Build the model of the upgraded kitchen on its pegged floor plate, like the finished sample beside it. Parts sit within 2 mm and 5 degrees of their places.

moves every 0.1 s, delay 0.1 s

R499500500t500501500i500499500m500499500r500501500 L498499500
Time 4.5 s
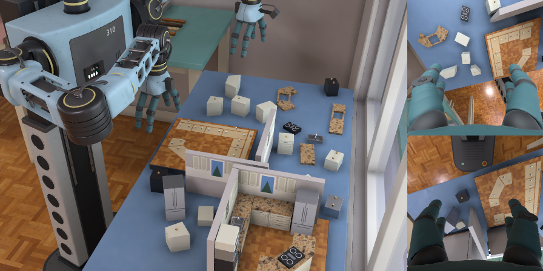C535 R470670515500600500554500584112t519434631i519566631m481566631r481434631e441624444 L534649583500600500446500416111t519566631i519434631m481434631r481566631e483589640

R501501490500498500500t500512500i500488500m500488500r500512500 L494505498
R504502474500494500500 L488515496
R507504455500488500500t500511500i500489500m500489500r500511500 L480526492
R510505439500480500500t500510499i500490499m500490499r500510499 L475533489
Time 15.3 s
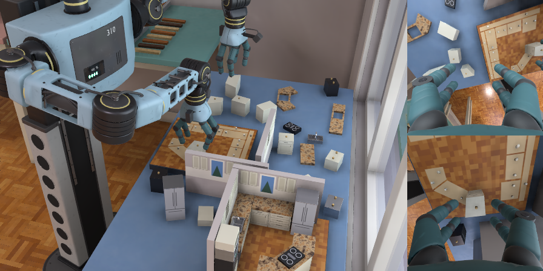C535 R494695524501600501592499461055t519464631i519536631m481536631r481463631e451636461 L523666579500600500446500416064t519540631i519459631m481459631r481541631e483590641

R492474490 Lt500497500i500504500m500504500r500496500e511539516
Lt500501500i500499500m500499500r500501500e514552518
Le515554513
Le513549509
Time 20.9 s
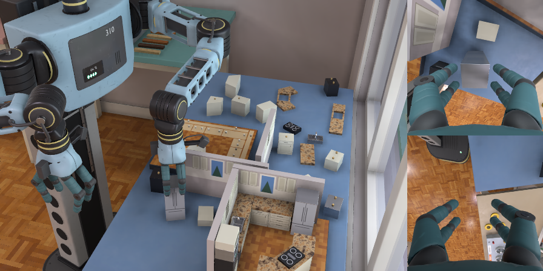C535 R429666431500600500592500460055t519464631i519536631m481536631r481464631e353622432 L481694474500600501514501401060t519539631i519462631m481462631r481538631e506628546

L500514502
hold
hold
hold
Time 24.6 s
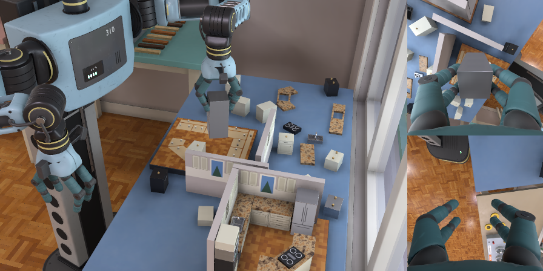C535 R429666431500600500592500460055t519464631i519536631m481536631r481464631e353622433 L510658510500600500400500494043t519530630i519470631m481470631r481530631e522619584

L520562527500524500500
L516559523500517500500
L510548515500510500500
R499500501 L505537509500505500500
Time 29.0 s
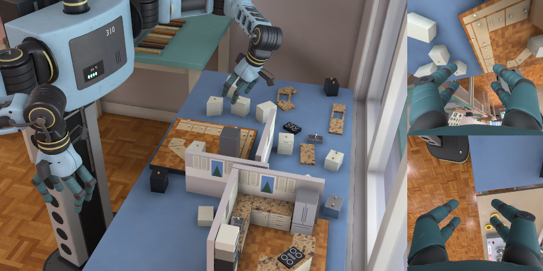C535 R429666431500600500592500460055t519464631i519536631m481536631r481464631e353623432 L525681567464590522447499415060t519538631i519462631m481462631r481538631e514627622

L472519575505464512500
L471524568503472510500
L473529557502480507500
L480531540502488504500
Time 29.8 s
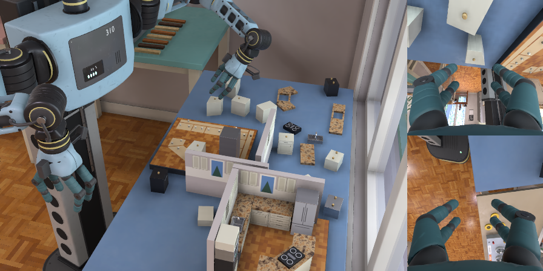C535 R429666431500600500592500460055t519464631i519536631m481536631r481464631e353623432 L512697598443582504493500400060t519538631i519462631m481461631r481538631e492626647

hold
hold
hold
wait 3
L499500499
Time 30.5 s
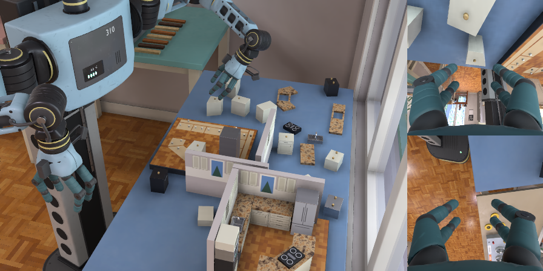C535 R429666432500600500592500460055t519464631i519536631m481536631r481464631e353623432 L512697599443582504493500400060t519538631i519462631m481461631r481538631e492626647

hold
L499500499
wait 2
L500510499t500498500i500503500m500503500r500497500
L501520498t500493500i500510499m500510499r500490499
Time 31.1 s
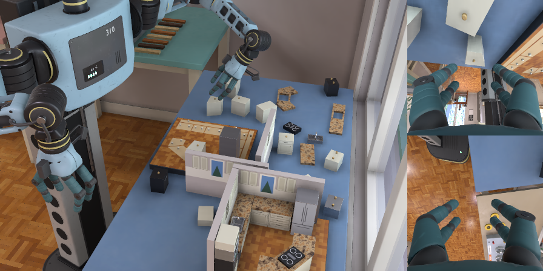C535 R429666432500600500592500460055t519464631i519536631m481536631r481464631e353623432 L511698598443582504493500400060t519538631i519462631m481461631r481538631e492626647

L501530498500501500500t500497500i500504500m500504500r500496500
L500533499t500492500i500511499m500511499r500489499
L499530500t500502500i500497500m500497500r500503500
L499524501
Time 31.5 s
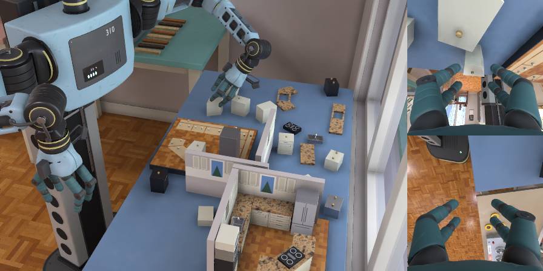C535 R429666431500600500592500460055t519464631i519536631m481536631r481464631e353623432 L512706597442582505492500400049t519533631i519468631m481468631r481532631e496628644

L499515501
hold
L499502500
hold
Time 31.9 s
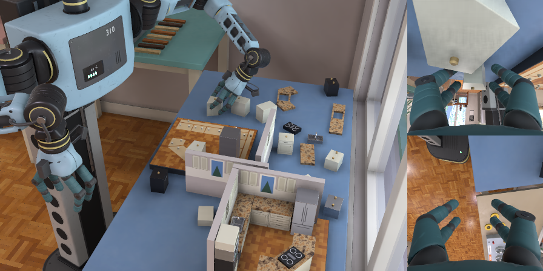C535 R429666432500600500592500460055t519464631i519536631m481536631r481464631e353623432 L512712598442582505492500400054t519535631i519465631m481465631r481535631e497629643

hold
hold
Lt500488500i500512500m500512500r500488500
hold
Lt500488500i500512500m500512500r500488500
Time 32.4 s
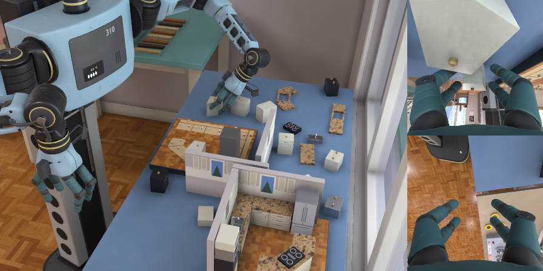C535 R429666432500600500592500460055t519464631i519536631m481536631r481464631e353623432 L512713598443582505492500400045t519530631i519469631m481469631r481531631e497629643

Lt500499500i500504500m500501500r500495500
Lt500499500i500503499m500506499r500495499
Lt500496498i500508497m500513497r500488497
Lt500491497i500515495m500520494r500482494
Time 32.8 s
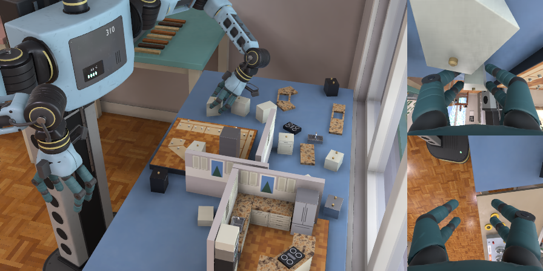C535 R429666432500600500592500460055t519464631i519536631m481536631r481464631e353623432 L512713598443582505492500400032t519524631i519476631m481471631r481528631e497629643

Lt500492497
Lr500481494
Lm500517495
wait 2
L501485498
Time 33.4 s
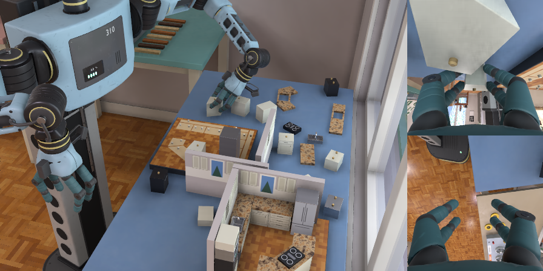C535 R429666432500600500592500460055t519464631i519536631m481536631r481464631e353623432 L512713598443582505492500400025t519521629i519479630m481473631r481528631e497629643

L503470495
L510455486
L517448475
L527451459
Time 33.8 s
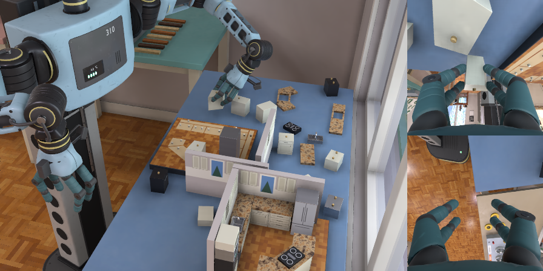C535 R429666432500600500592500460055t519464631i519536631m481536631r481464631e353623432 L514703595443582505492500400025t519521629i519479630m481473631r481528631e496628644

L533458447e536503466
L535465438
L533469433
L525471430
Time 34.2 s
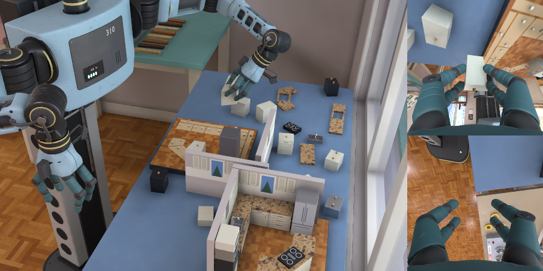C535 R429666431500600500592500460055t519464631i519536631m481536631r481464631e353623432 L525689577443582505492500400025t519521629i519479630m481473631r481528631e506629634

L514473428
L496477432
L476483440499499500500
L454487455
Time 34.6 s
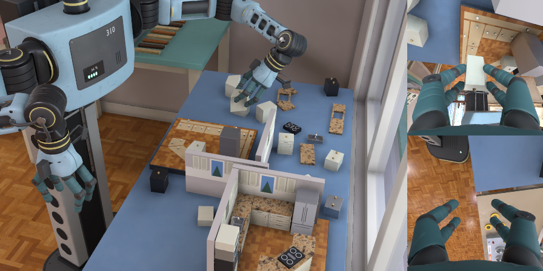C535 R429666431500600500592500460055t519464631i519536631m481536631r481464631e353623432 L529680554443582506492501400025t519521629i519479630m481473631r481528631e517629616

L436491470499498500500
L427498485e496498511
L425507495
L429523503
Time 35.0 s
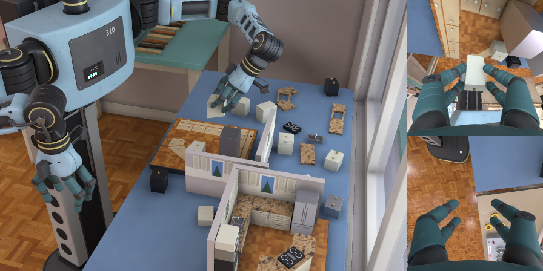C535 R429666431500600500592500460055t519464631i519536631m481536631r481464631e353623432 L509678543444582504493500400025t519521629i519479630m481473631r481528631e518629614

L434538507
L442547509
L450549509
L463544508
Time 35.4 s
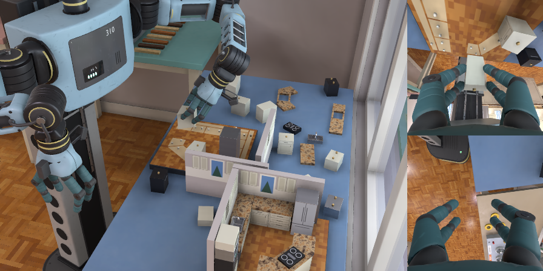C535 R429666431500600500592500460055t519464631i519536631m481536631r481464631e353623432 L488690545443582504493501400025t519521629i519479630m481473631r481528631e516632618

L476536506
L488523503
hold
hold
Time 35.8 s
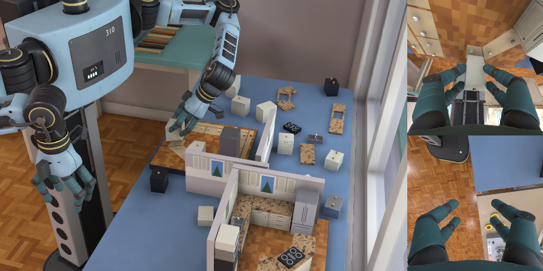C535 R429666431500600500592500460055t519464631i519536631m481536631r481464631e353623432 L480702546443582504493500400025t519521629i519479630m481473631r481528631e515637618

hold
hold
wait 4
L501503502
L502505503500501501500
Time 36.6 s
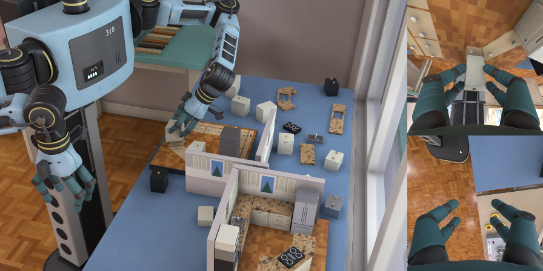C535 R429666431500600500592500460055t519464631i519536631m481536631r481464631e353623432 L480702546443582504493500400025t519521629i519479630m481473631r481528631e515637618

L502507502
L501507501
L500507501
L499506501
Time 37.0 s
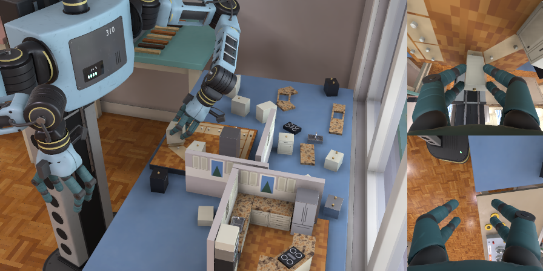C535 R429666431500600500592500460055t519464631i519536631m481536631r481464631e353623432 L481704547442581504493500400025t519521629i519479630m481473631r481528631e515638618

L499506501
L499507501
Lt500496499
L499505500m500518495
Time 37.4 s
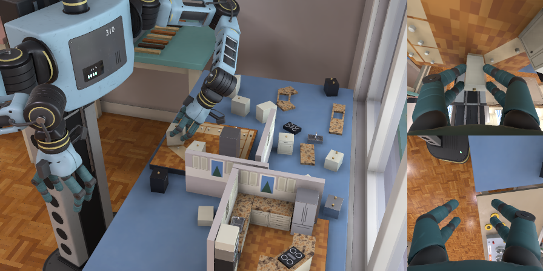C535 R429666431500600500592500460055t519464631i519536631m481536631r481464631e353623432 L481706547442581504492500400025t519521629i519479630m481473631r481528631e515639618

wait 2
Lt500497499i500509497m500513496r500486496
L500501500t500499500i500503499m500505499r500495499
Lt500501500i500499500m500499500r500501500
L499500500t500503500i500497500m500497500r500503500
L499498501t500505500i500495500m500495500r500505500
L500494501t500512501i500488501m500491500r500510500
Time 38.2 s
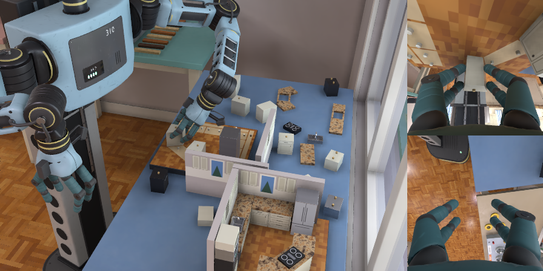C535 R429666431500600500592500460055t519464631i519536631m481536631r481464631e353623432 L481708547442581504492500400030t519523629i519476630m481470631r481530631e515639617

L502484501i500488501r500506500
L507472501500499500500t500508501i500492501m500497500r500503500
L521464501500497499500
L538461501500495498500r500499500e499480509
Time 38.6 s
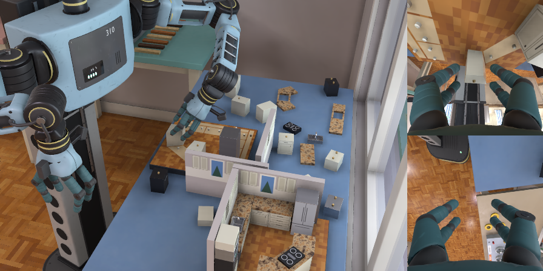C535 R429666431500600500592500460055t519464631i519536631m481536631r481464631e353623432 L482701547442581504493500400051t519534631i519466631m481464631r481536631e515638618

L555464503500492497500
L565469506500490496500t500501500
L570474510501486494500
L571476514501483492500
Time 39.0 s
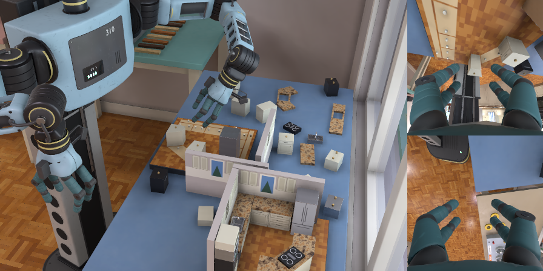C535 R429666431500600500592500460055t519464631i519536631m481536631r481464631e353623432 L501690548445584498503500400053t519535631i519466631m481464631r481535631e514631622

L570478520502478490500
L568478526503475489500
L563482535504470487500
L557487543506467486500
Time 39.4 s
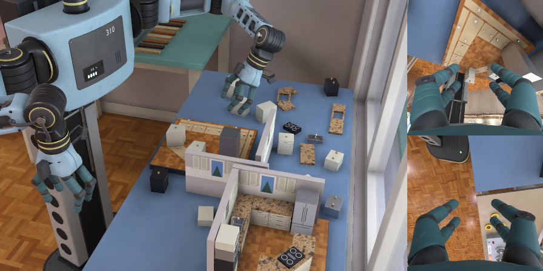C535 R429666431500600500592500460055t519464631i519536631m481536631r481464631e353623432 L522683553454588489524500403053t519535631i519466631m481464631r481535631e512628627

L547497554508464485500
L538505563510462485500
L525510570512462486500
L513512574512464488500
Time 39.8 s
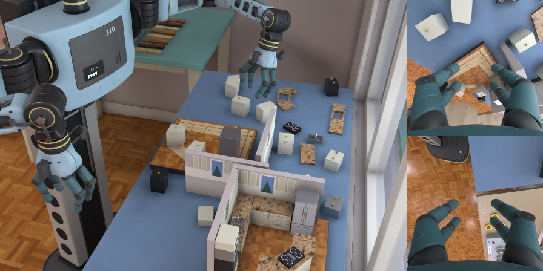C535 R429666431500600500592500460055t519464631i519536631m481536631r481464631e353623432 L541682572478596482565500424053t519535631i519466631m481464631r481535631e503626637

L500512576512468490500e453496535
L491511576511472493500e450497532
L483510575510476495500e447496528
L478510574509479496500e447497523
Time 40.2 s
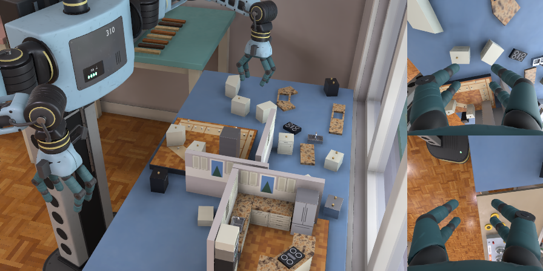C535 R429666432500600500592500460055t519464631i519536631m481536631r481464631e353623432 L542685594493599488586500449053t519535631i519466631m481464631r481535631e488624649

L473511572508483497500
L471514569507486498500
L470519562505489499500
L473523553504492499500
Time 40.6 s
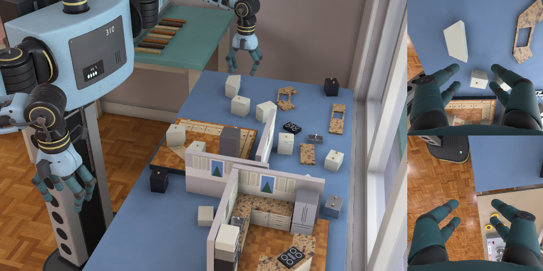C535 R429666432500600500592500460055t519464631i519536631m481536631r481464631e353623432 L535689618499600496595500469053t519535631i519466631m481464631r481535631e469623657

L480526537503495500500e475498503
L488525523
L494518510
hold
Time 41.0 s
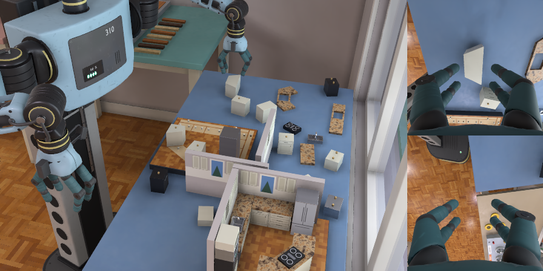C535 R429666432500600500592500460055t519464631i519536631m481536631r481464631e353623432 L528698634500600500597500477053t519535631i519466631m481464631r481535631e459621658

L499503501
hold
hold
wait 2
L499508500
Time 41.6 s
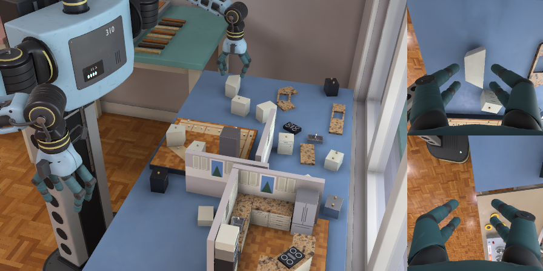C535 R429666432500600500592500460055t519464631i519536631m481536631r481464631e353623432 L527700634500600500597500477053t519535631i519466631m481464631r481535631e459621658

L499517500
L499524501
L499526502
L499524502
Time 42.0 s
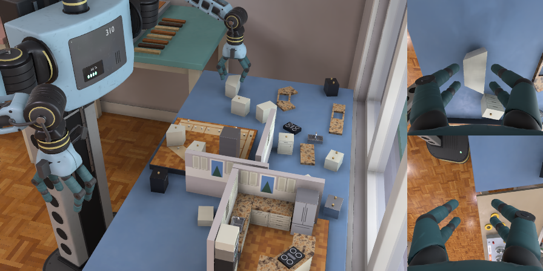C535 R429666432500600500592500460055t519464631i519536631m481536631r481464631e353623432 L527706634499600500597501477053t519535631i519466631m481464631r481535631e461622658

L499519501
L499512500
hold
hold
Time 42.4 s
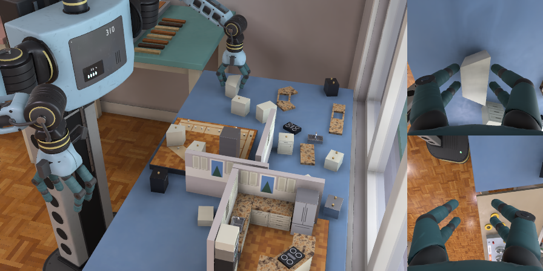C535 R429666432500600500592500460055t519464631i519536631m481536631r481464631e353623432 L527712634499600500597501477053t519535631i519466631m481464631r481535631e463622658

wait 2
Lt500488500i500512500m500512500r500488500
hold
Lt500488500i500512500m500512500r500488500
Lt500498499i500506499m500505499r500496499
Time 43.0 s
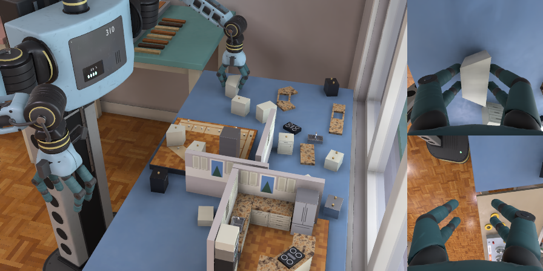C535 R429666432500600500592500460055t519464631i519536631m481536631r481464631e353623432 L527712634500600500597500477040t519528631i519472631m481471631r481529631e464622658

Lt500490497i500518494m500517495r500484495
Lt500482493i500530488m500529489r500472489
Lt500479493i500532487m500531488r500469488
Lt500480493i500531487r500470488
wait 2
L499485498m500530488e493501501
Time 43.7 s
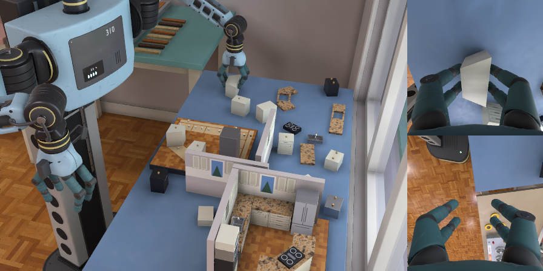C535 R429666432500600500592500460055t519464631i519536631m481536631r481464631e353623432 L527712635500600500597500477037t519526630i519473631m481473631r481526631e464622658

L500470495500501500500e490499501
L501454486500503500500e489499501
L501445478500505500500e491498501
L501446471500507500500e498499500
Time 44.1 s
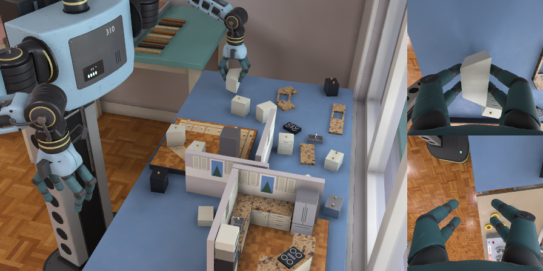C535 R429666432500600500592500460055t519464631i519536631m481536631r481464631e353623432 L528702632500600500597500475036t519526630i519473631m481473631r481526631e461622658

L502455467500509500500
L502470456500514500500
L501482445500520500500
L499490433500528500500
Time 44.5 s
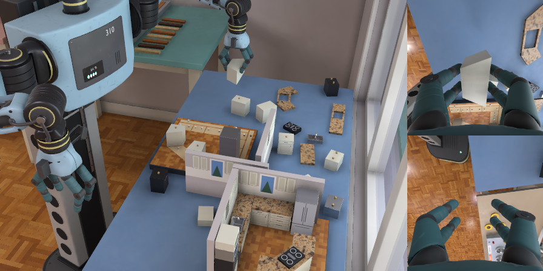C535 R429666432500600500592500460055t519464631i519536631m481536631r481464631e353623432 L528688620500600501593500463036t519526630i519473631m481473631r481526631e462621658

L496493426499534500500
L491494423499541501500
L486494422499545501500
L480494423499550500500
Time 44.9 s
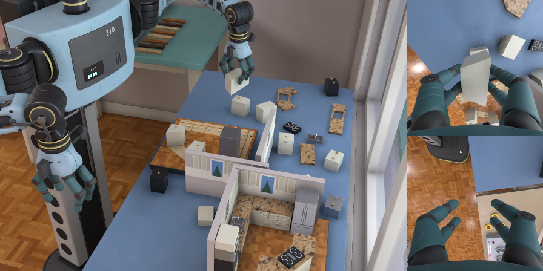C535 R429666432500600500592500460055t519464631i519536631m481536631r481464631e353623432 L527686595500600501571501429036t519526630i519473631m481473631r481526631e477622654

L475494425499553500500
L470494428499555500500
L466494431499555500500e553508458
L460494434499555500500e550505452
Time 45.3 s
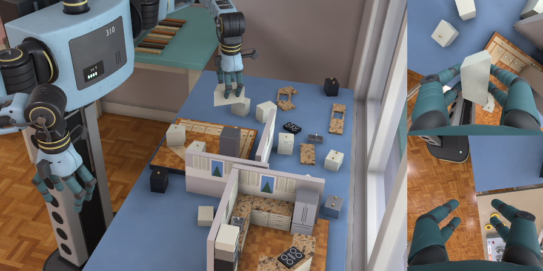C535 R429666431500600500592500460055t519464631i519536631m481536631r481464631e353623432 L519684570500600501517501402036t519526630i519473631m481473631r481526631e495625644

L455494436499554500500
L449495440499551501500
L445497443499547501500
L442499448499541501500
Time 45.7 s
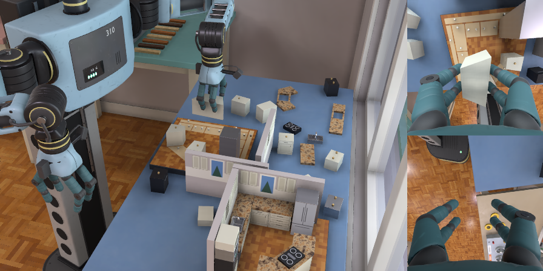C535 R429666431500600500592500460055t519464631i519536631m481536631r481464631e353623432 L506682551501600501464501407036t519526630i519473631m481473631r481526631e512627626

L442503454499534500500
L448513464499525500500
L459523475499517501500e508512452
L477535487499510501500e502516474
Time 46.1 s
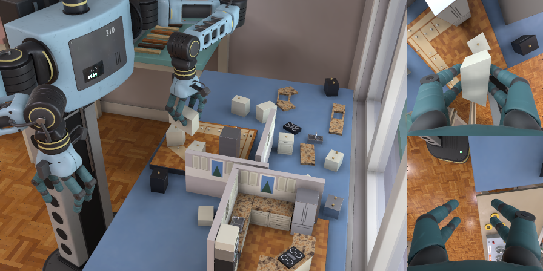C535 R429666431500600500592500460055t519464631i519536631m481536631r481464631e353623432 L486685533501600501427501432036t519526630i519473631m481473631r481526631e521629602

L492542497499505501500e499517493
L501542503
L504535504
L503522503
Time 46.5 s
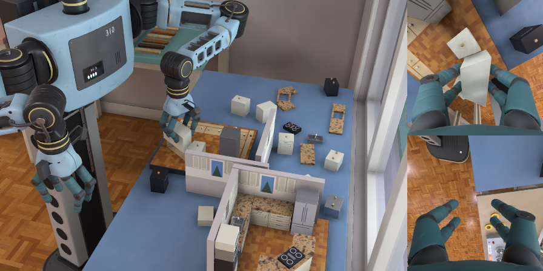C535 R429666431500600500592500460055t519464631i519536631m481536631r481464631e353623432 L482698531500600500423500437036t519526630i519473631m481473631r481526631e522635596

hold
L500503502
hold
hold
